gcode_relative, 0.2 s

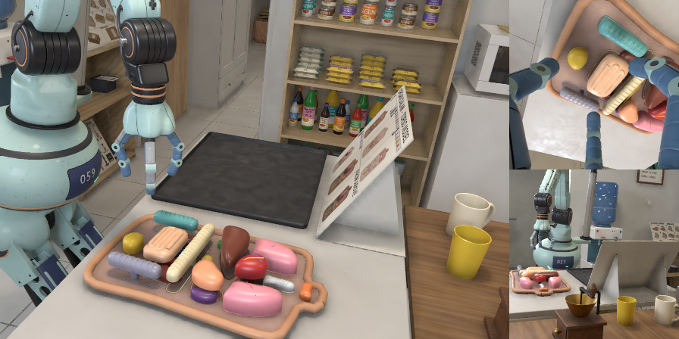R 319 -212 162, 0 0 -100, 100 -5 0, 81, tips 0 -49 147, 42 24 147, -42 24 146. Base. Camera 677 -970 582, -18 88 -43, 97 24 8

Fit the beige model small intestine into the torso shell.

G91 G1 X-5.2 Y3.4 Z2.9 A0.0 B0.0 C0.0 S81.3
